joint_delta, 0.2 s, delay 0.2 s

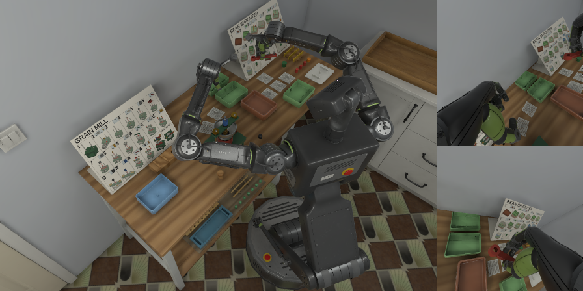R joints 120 -2 -92 59 -97 89 -112, 562 62 315, -1 0 -100, 99 -13 -1, 11, tips 14 32 125, 24 57 126, 6 58 125, -10 43 56, -22 42 51. L joints 148 71 -114 108 99 -78 52, 445 315 319, 4 -26 -96, -99 -17 1, 23, tips 16 -21 107, 17 -73 107, 7 -43 74, -10 -40 66, -21 -39 60. Torso joints 340. Base. Camera -540 589 1287, 56 -16 -81, -29 -96 -1

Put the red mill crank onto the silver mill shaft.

R504503501510501503507490t504521493i498489496m499489494r500499500l500500500 L504504502505500496502501t500501500i500500500m500500500r500500500l500500500 B482495543
